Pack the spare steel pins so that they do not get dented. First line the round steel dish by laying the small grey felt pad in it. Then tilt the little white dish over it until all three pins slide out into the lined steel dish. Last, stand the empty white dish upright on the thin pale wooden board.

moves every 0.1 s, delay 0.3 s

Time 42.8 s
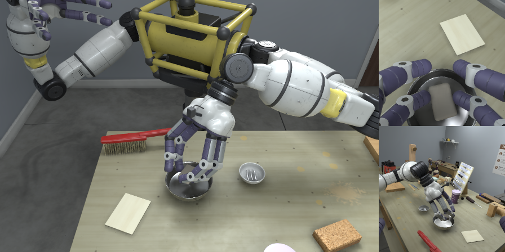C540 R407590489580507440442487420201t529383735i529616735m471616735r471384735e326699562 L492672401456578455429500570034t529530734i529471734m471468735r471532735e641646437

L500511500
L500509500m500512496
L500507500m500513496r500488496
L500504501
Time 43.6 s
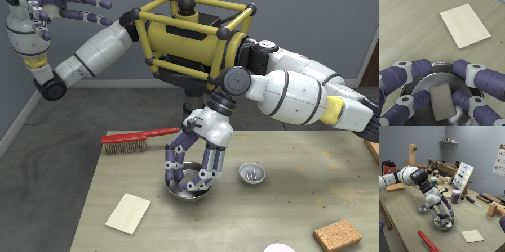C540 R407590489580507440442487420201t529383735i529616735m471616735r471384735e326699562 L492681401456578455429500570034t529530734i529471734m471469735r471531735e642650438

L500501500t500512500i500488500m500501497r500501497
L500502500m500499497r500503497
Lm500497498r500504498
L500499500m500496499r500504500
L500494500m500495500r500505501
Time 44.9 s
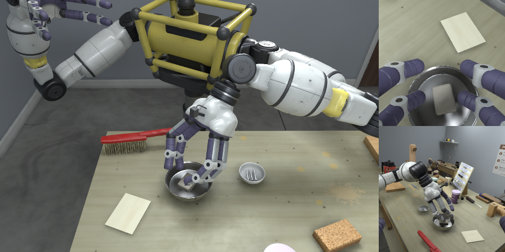C540 R407590489580507440442487420201t529383735i529616735m471616735r471384735e326699562 L494671402455577455429500571057t529542735i529459734m471459734r471541734e645646439

L550495510498506504500
L551497510497505504500
L550499510497505504500
L544501509498505504500
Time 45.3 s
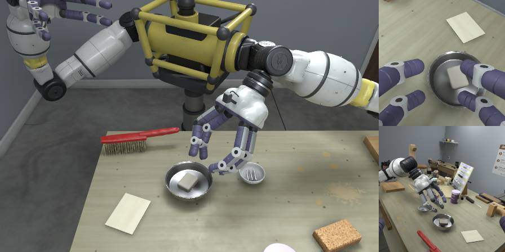C540 R407590489580507440441487420201t529383735i529616735m471616735r471384735e326699562 L515663407447571455435500576057t529542735i529459734m471458735r471541735e668648458

L538503508498505503500
L528508506498504503500
L520511504499503502500
L511509502500502501500
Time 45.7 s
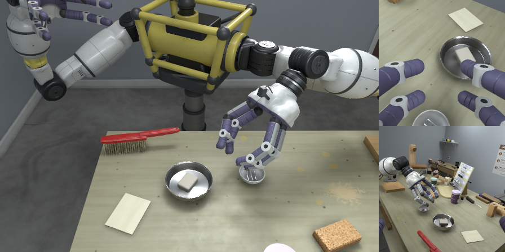C540 R407590489580507440441487420201t529383735i529616735m471616735r471384735e326699562 L535662412439566456441500581057t529542735i529459734m471458735r471541735e689651486

hold
hold
hold
L502506500t500506500i500494500m500494500r500506500e501502502
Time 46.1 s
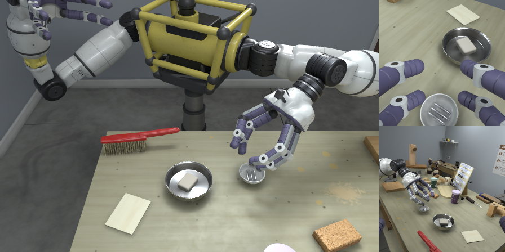C540 R407590489580507440441487420201t529383735i529616735m471616735r471384735e326699562 L543665414434562457446500584057t529542735i529459734m471458735r471541735e696651503

L503514501t500518500i500482500m500482500r500518500e504504508
L504520501t500521500i500479500m500479500r500522500
L505523501r500516500
L505524502t500506500
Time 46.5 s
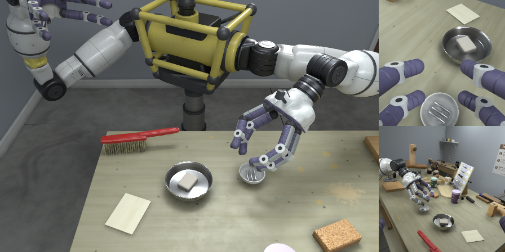C540 R407590489580507440441487420201t529383735i529616735m471616735r471384735e326699562 L544666414435563458446500584060t529543735i529457734m471457735r471542735e696652503

L504523502
L503520501
L502516500
L501513500
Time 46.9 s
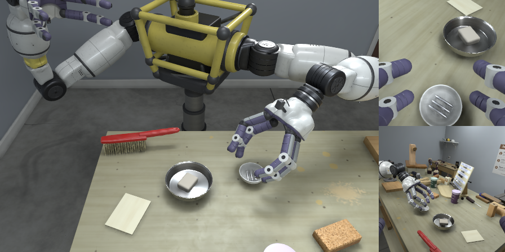C540 R407590489580507440441487420201t529383735i529616735m471616735r471384735e326699562 L545674414435563458446500584100t529563735i529438734m471438735r471562735e698652509

L500510500
L500506500
hold
hold
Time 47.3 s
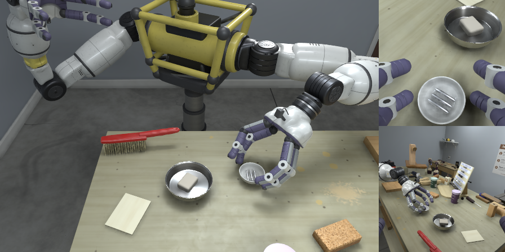C540 R407590489580507440442487420201t529383735i529616735m471616735r471384735e326699562 L546682414434562458446500584101t529564735i529437734m471437735r471563735e699651512

hold
Lt500488500i500512500m500512500r500488500
hold
Lt500488500i500512500m500512500r500488500
Lt500497499i500504499m500504499r500496499
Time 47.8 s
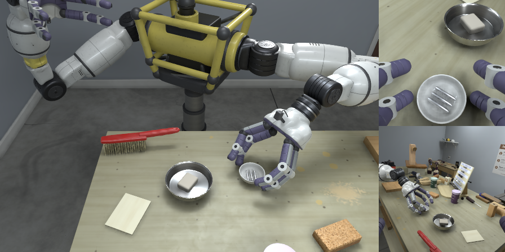C540 R407590489580507440441487420201t529383735i529616735m471616735r471384735e326699562 L546684414435563458446500584101t529564735i529437734m471437735r471563735e699651512

Lt500490498i500514497m500515497r500485497
Lt500482496i500526494m500528493r500472493
Lt500476493i500534490m500538489r500462489
Lt500487496i500520494m500533491r500467491
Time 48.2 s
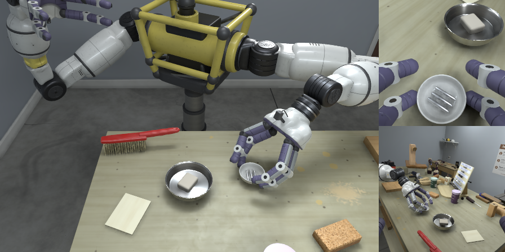C540 R407590489580507440441487420201t529383735i529616735m471616735r471384735e326699562 L546684414435563458446500584075t529550734i529450734m471448735r471552735e699651512

L500496501t500514504i500480506m500504501r500496501
L500488501
L496477500m500505501r500494501e496504488
L491467499502499499500m500507500
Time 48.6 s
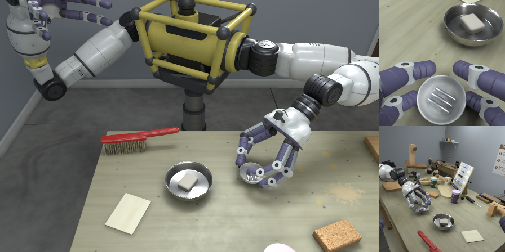C540 R407590489580507440441487420201t529383735i529616735m471616735r471384735e326699562 L546684414435563458446500584025t529529729i529478726m471450734r471550734e699651512

L482467498505499497500m500508500r500492499
L472472498508498495500m500509499r500491498
L465478498509498494500m500509498r500490498
L461482498510498494500m500510498r500490498
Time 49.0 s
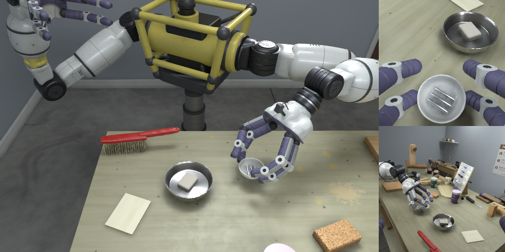C540 R407590489580507440442487420201t529383735i529616735m471616735r471384735e326699562 L545678415435563458445500584066t529546734i529455734m471449735r471551736e698652508

L460486498510498495500m500511498r500489498
L459490498510498495500m500512497r500488497e450492436
L456492499510498494500e447483441
L453493499511497493500m500513497r500487497e442476444
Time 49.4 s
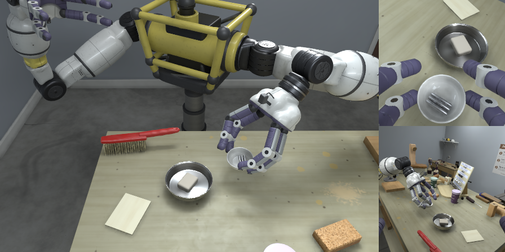C540 R407590489580507440442487420201t529383735i529616735m471616735r471384735e326699562 L533666414441573465443493581067t529546734i529454734m471449736r471551736e685650480

L452495498512497492500m500514497r500486497
L454499497513497492500
L460504497513497492500m500515497r500485497
L472508498511497493500m500516496r500484496
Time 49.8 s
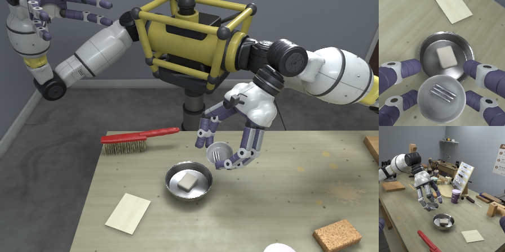C540 R408590489580507440442487420201t529383735i529616735m471616735r471384735e326699562 L518664414447581474440485578067t529546734i529454734m471450735r471550735e664644454

L484510498508497495500
L494507499m500517496r500483496
Lm500518496r500482496
L501499501499500501500
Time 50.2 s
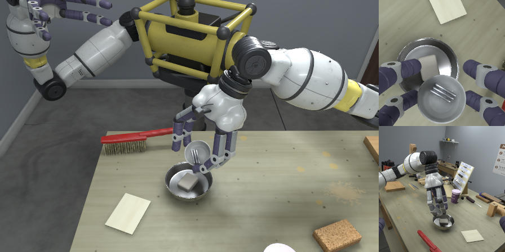C540 R407590489580507440442487420201t529383735i529616735m471616735r471384735e326699562 L500664413458590490434478572067t529546734i529454734m471450735r471550735e639638437

L501499500m500519496r500481496
hold
Lm500520496r500480496
Lm500521495r500479495
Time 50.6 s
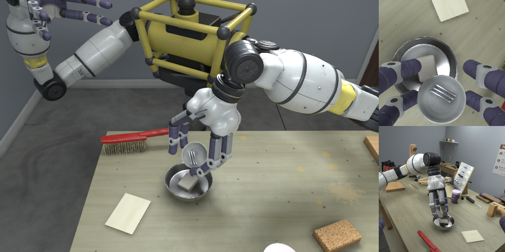C540 R407590489580507440442487420201t529383735i529616735m471616735r471384735e326699562 L498667413461592493432476569067t529546734i529454734m471450735r471550735e636638435

L500500500
L500500499502499499500m500522495r500478495
L498502497507496497500m500523495
L495504495513494495500r500477495e480495491
L494507493516493493500m500524495e475495489
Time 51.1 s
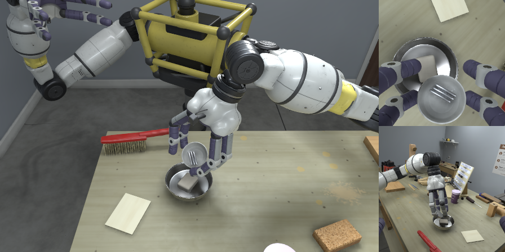C540 R407590489580507440441487420201t529383735i529616735m471616735r471384735e326699562 L498667413461592493432476569067t529546734i529454734m471450735r471550735e637638436

L495507492516492493500r500476494e473495489
L496507492516491494500m500525495r500475494
L496508492516492495500
L496508492516492495500m500526494r500474494
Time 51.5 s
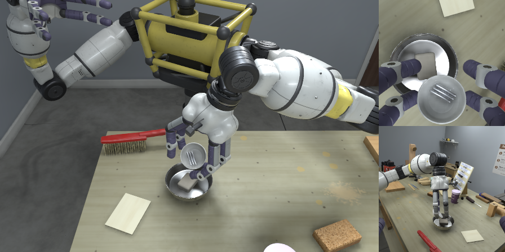C540 R407590489580507440441487420201t529383735i529616735m471616735r471384735e326699562 L497669411466594506426470560067t529546734i529454734m471450735r471550735e630637432

L497508492516492495500r500473494
L497504493515492496500m500527494
L499500493514493497500r500472493
L499498494514494497500m500528494
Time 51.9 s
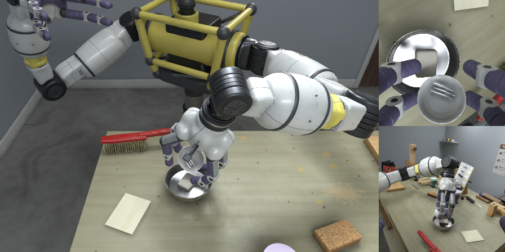C540 R407590489580507440441487420201t529383735i529616735m471616735r471384735e326699562 L496671409471593523418464544067t529546734i529454734m471450735r471550735e621638428

L499498494513494498500r500471493
L499498494513494498500m500529493
L500497494513493499500m500530493r500470493
L500499494514493499500
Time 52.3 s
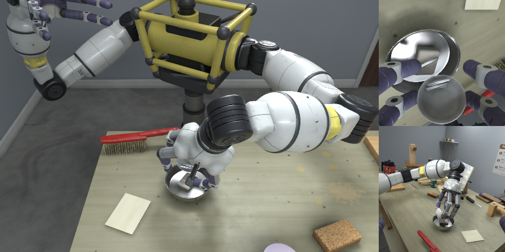C540 R407590489580507440441487420201t529383735i529616735m471616735r471384735e326699562 L495672407472586543412459524067t529546734i529454734m471450735r471550735e615640426

L500499494514493499500r500469492
L500499494514494500500m500531492
L500499495514494500500m500532492r500468492
L501500496514494500500e500508500
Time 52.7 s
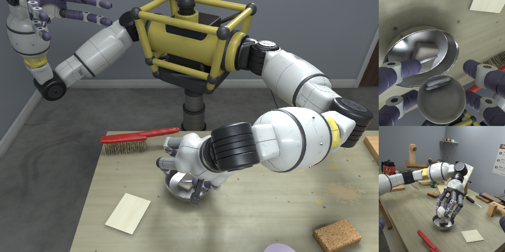C540 R407590489580507440441487420201t529383735i529616735m471616735r471384735e326699562 L495671405468577556410458507067t529546734i529454734m471450735r471549735e611643425

L501500496512494500500m500533492r500467492
L501501497507497501500
Lm500534491r500466491
L500500500500500500500
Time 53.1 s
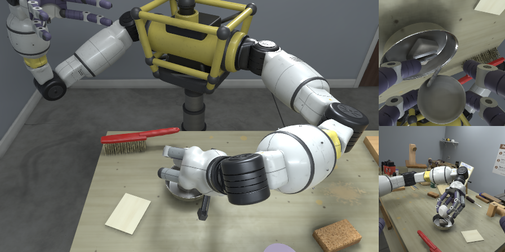C540 R407590489580507440441487420201t529383735i529616735m471616735r471384735e326699562 L495670403462563568410458489067t529546734i529454734m471450735r471549735e610647424

Lm500535491
Lr500465491
Lm500536490
Lr500464490
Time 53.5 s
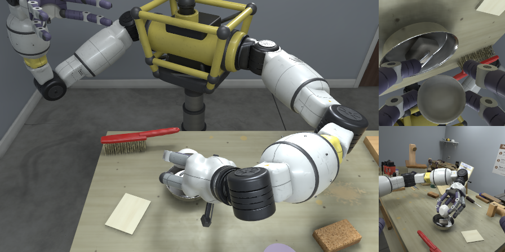C540 R407590489580507440441487420201t529383735i529616735m471616735r471384735e326699562 L495670403460559570411458484067t529546734i529454734m471450735r471549735e610648424

Lm500537490
Lr500463490
L500498500m500538490
L499492499495501500500
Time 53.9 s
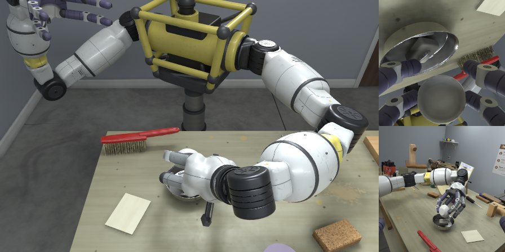C540 R407590489580507440442487420201t529383735i529616735m471616735r471384735e326699562 L495670403460559570411458484067t529546734i529454734m471450735r471549735e610648424

L497484498488501501500m500539489r500462489
L493481498483502501500
L491483497481502501500r500461489
L488487494480503502500m500540488
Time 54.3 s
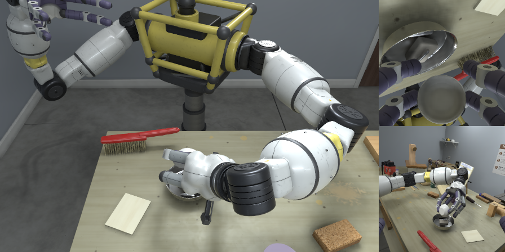C540 R407590489580507440442487420201t529383735i529616735m471616735r471384735e326699562 L495668402460562568411457487067t529546734i529454734m471451735r471549735e610647424

L487489493480503502500r500460488
L485491493481502502500m500541488
L483493492481502502500r500459488
L482495491481502502500e501485503
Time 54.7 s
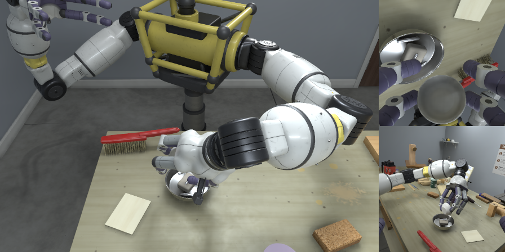C540 R407590489580507440442487420201t529383735i529616735m471616735r471384735e326699562 L491662399462578550411454503067t529546734i529454734m471451735r471549735e610640425

L482495492481502502500m500542487
L481496492480501502500r500458487
L480498491480501502500m500543487
L480499491481502502500r500457487
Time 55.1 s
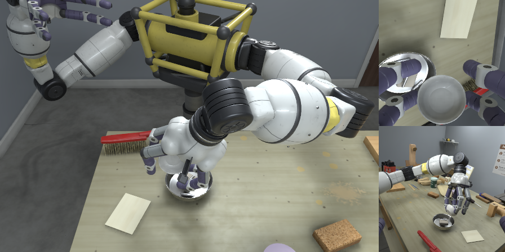C540 R407590489580507440442487420201t529383735i529616735m471616735r471384735e326699562 L483660395462588529412456518067t529546734i529454734m471451735r471549735e609633425

L479500491480503502500m500544487
L478501492480502503500m500544486
L478501493481502503500r500456486
L478502493481502503500m500545486
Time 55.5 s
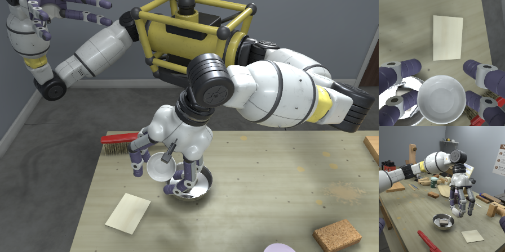C540 R407590489580507440442487420201t529383735i529616735m471616735r471384735e326699562 L475660390462592504413462533067t529546734i529454734m471451735r471549735e608629426

L479503493480502503500r500455486
L480505494480503502500
L480506494480503502500m500546485r500454485
L480507494481503503500e501501500
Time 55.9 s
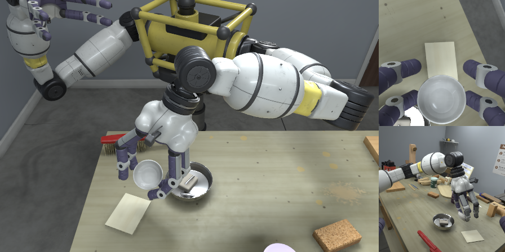C540 R407590489580507440442487420201t529383735i529616735m471616735r471384735e326699562 L466660385460589480415472545067t529546734i529454734m471451735r471549735e607628426

L482509494481502503500
L484510496481502503500m500547485r500453485
L486513498482503502500m500547484r500453484
L489514499485503502500r500452484
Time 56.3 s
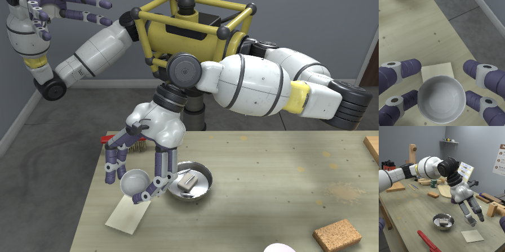C540 R407590489580507440442487420201t529383735i529616735m471616735r471384735e326699562 L458662381458581460417483554067t529546734i529454734m471451735r471549735e606627426

L493514499488502502500m500548484
L496518499492501501500
L497520499r500451483
L498514500m500549483
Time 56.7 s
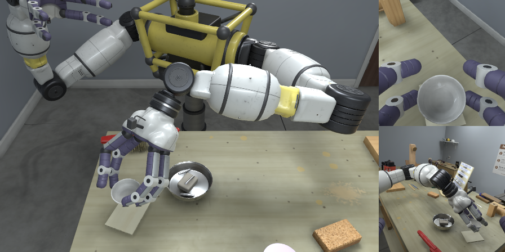C540 R407590489580507440442487420201t529383735i529616735m471616735r471384735e326699562 L451666379454566440420497559067t529546734i529454734m471451735r471549735e606630425

Lr500450483
hold
hold
Lm500550483
